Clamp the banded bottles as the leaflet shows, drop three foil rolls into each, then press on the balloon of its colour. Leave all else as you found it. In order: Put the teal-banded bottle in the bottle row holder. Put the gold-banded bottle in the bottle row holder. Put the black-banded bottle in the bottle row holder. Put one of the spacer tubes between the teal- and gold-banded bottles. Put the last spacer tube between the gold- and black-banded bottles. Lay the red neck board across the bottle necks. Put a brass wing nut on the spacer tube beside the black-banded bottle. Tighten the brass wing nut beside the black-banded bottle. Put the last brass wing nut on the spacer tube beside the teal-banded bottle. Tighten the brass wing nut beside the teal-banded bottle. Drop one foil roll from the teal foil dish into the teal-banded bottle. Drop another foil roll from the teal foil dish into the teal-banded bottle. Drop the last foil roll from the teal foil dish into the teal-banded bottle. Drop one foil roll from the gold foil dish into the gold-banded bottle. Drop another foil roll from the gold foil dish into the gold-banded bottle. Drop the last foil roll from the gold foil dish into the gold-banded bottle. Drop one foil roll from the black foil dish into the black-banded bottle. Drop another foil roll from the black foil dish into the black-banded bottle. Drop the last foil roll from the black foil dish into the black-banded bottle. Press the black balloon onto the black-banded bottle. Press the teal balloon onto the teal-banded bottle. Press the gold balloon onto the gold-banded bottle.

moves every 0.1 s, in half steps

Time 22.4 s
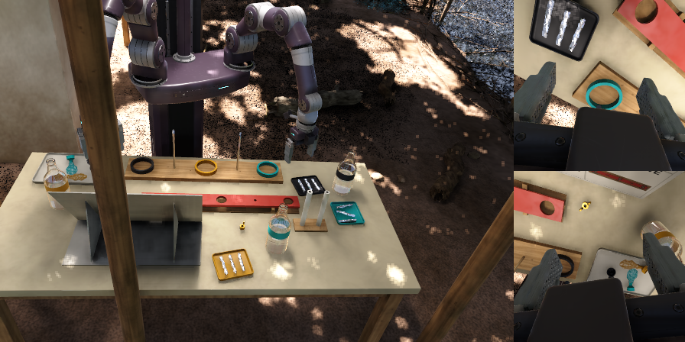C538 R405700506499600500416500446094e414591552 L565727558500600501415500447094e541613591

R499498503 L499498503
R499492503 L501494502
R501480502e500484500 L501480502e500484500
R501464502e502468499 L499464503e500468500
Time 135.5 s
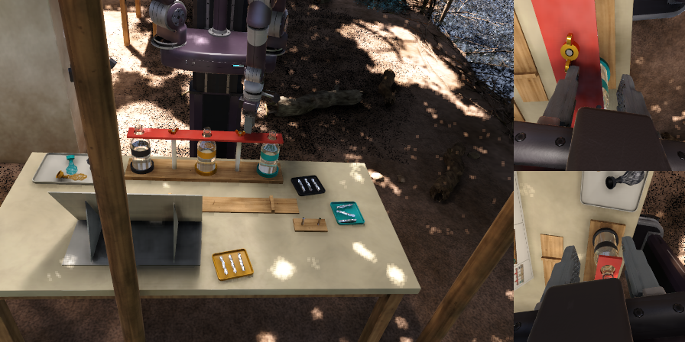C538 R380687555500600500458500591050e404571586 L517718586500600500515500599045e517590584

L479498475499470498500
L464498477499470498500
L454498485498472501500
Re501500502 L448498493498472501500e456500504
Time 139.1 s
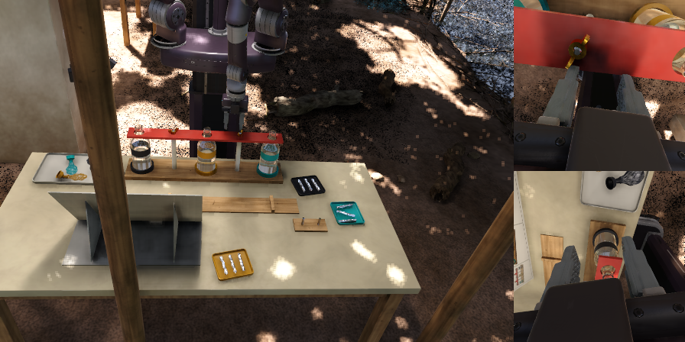C538 R380687555500600500458500591050e404572586 L502718586500600500400500496046e502591586

L526500481500476500500
L528500468500470500500
L525498458500470500500
L516498452500470500500
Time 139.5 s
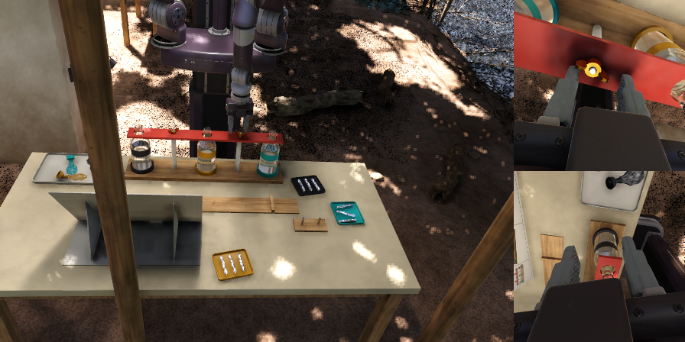C538 R380687555500600500458500591050e404572586 L507718580500600500403500477046e508591582

Re501500502 L508498449500470500500e513502474
L499500457500472500500e503504477
Re502502503 L490500467498472501500e493502479
Re502502503 L482500480497472499500e483500482
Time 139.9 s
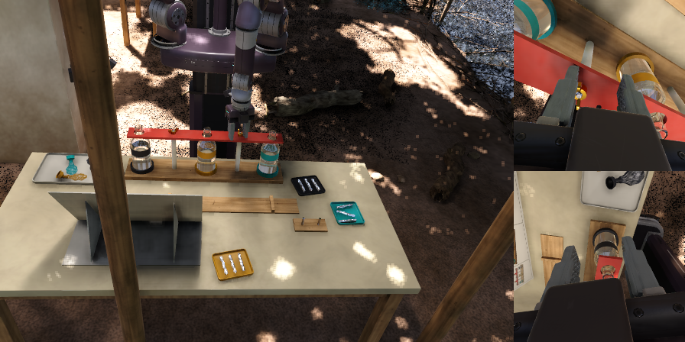C538 R380687555500600500458500591050e405572586 L507718570500600501410501456046e510591578

L475498493498472501500
L471498510498472501500
L471498521498470501500
L476498530500470500500
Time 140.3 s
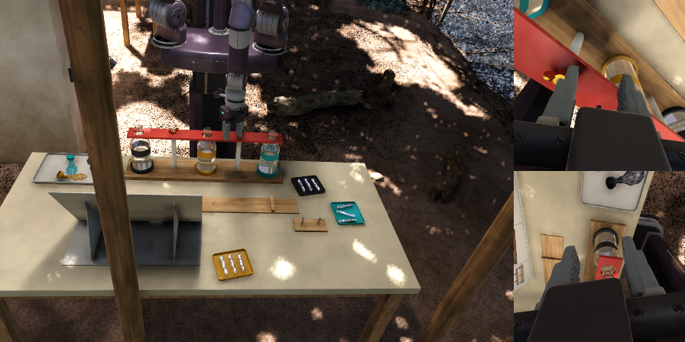C538 R380687555500600500458500591050e405572587 L501719571500600500422500438046e505591579

L480498534500472500500
L493498532500472500500
L507498528500470500500
L524500521501470502500
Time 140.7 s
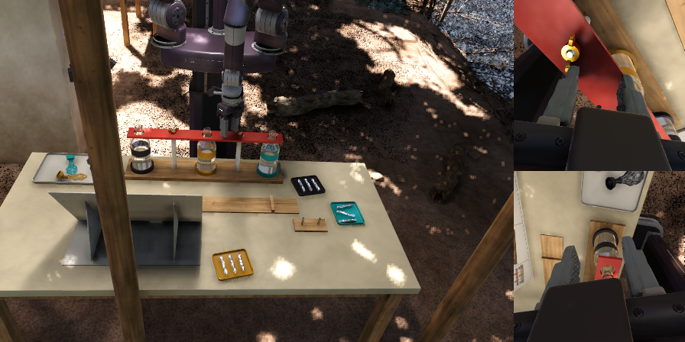C538 R380687555500600500458500591050e405572587 L499718577501600500437500423045e502591584

L534500515501472502500
L544498505500472500500
L548500496500470500500
L537504500500468500500
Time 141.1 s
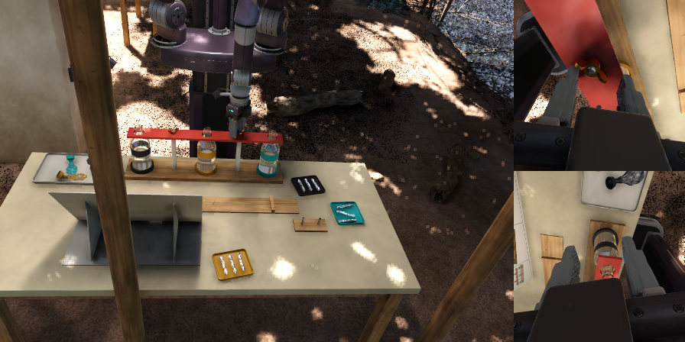C538 R380687555500600500458500591050e405572587 L507719578500600500455500411046e511592586

L519508510500464500500
L506512510499462498500
L502512508499466498500
L502508503500480500500
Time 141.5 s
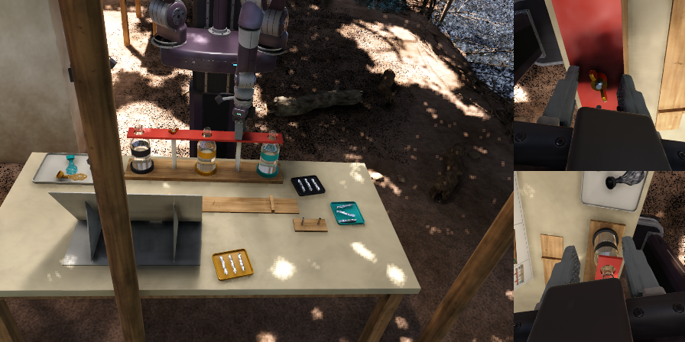C538 R380687555500600500458500591050e405572587 L509721579501600500480500402046e512594587

L501502502
hold
hold
hold
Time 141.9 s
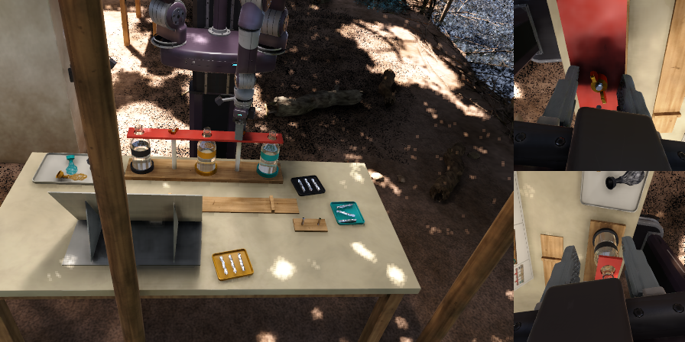C538 R380687555500600500458500591050e405572587 L509721579500600500483500401046e512594587

hold
L501498502500504500460
L501498502500508500460
L501500502500514500460
L503500501500526500500
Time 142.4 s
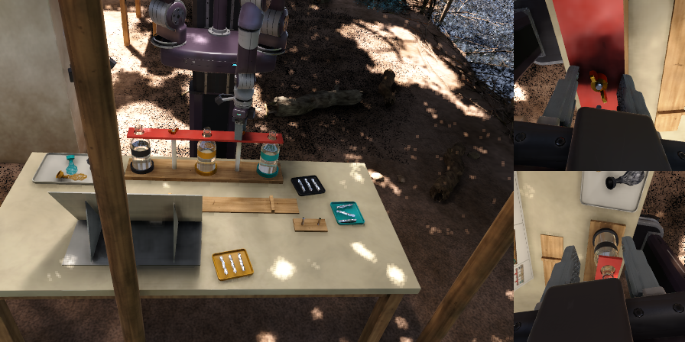C538 R380687555500600500458500591050e405572587 L509721579501600501477501403041e512594586

L503498501500558500460
L501498502500590500500
L501498502500606500500
L501498502500610500500
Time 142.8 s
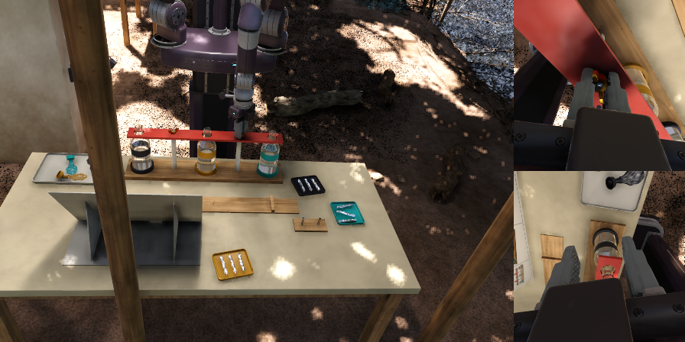C538 R380687555500600500458500591050e405572587 L509722579501600500427501431016e512595586

L501498502500610500500
L501498502500608500500
Re501500502 L501498502500608500500e492498474
L501498502500606500500
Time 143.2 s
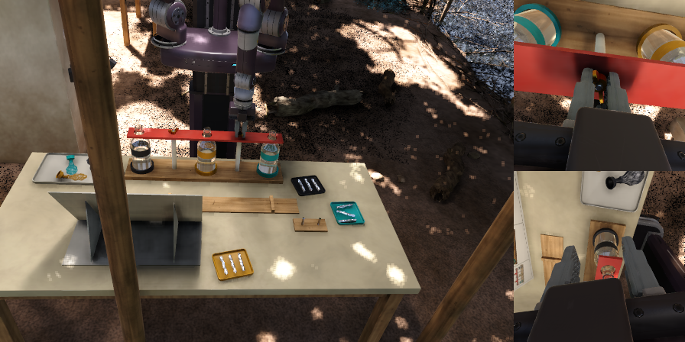C538 R380687555500600500458500591050e405572587 L509722579500600500400500506016e511594583

L501498502500586500500
L501498502500564500500
L501498502500554500500
L502498503500552500500
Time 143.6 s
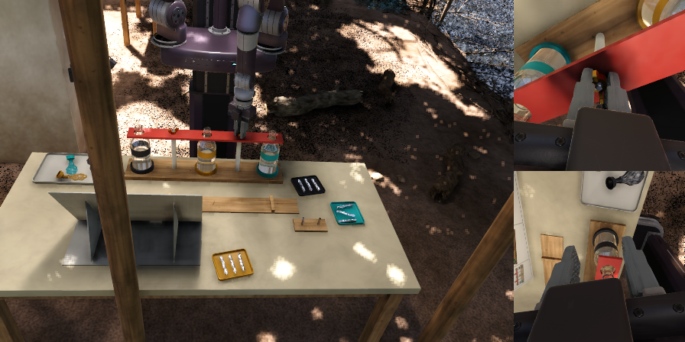C538 R380687555500600500458500591050e405572587 L509722579500600500417500556016e510594582

L502498503500552500500
L502498503500552500500
L501498502500554500500
Re501500502 L501498502500554500500e497498495
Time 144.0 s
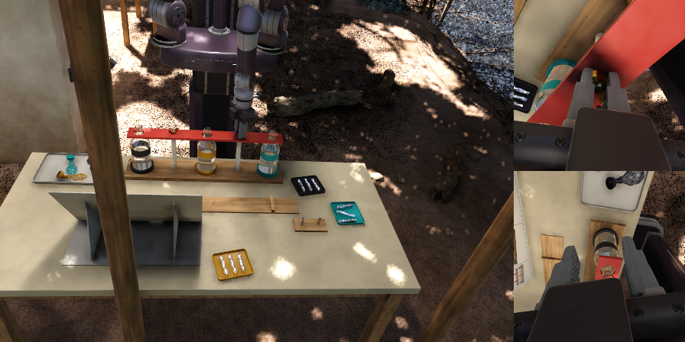C538 R380687555500600500458500591050e405572587 L509722579500600500445500584016e511594582

L502498503500552500500
L502498503500552500500
L502498503500552500500
L502498503500552500500
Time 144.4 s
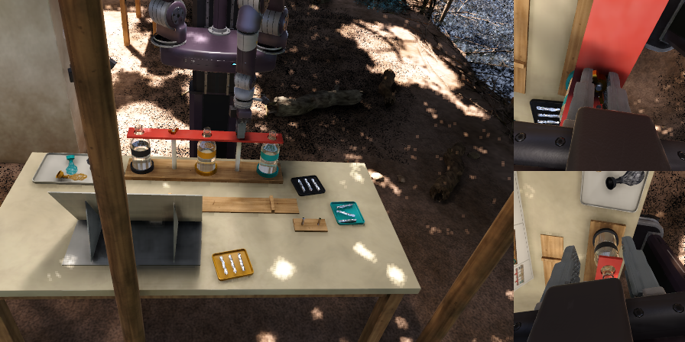C538 R380687555500600500458500591050e405573587 L509722579500600500481500598016e510594581

L502498503500552500500
L502498503500552500500
L502498503500554500500
L502498503500554500500
